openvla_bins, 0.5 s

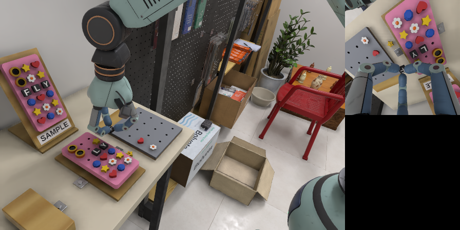R -150 35 586, -14 79 60, -99 -12 -8, 14, tips 0 -15 133, 11 7 132, -14 8 133. Base. Camera 464, 15 -79 -60

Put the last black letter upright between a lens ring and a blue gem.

105 162 83 128 128 128 0 128 128 128 128 128 128 128 128 128 128 128 128
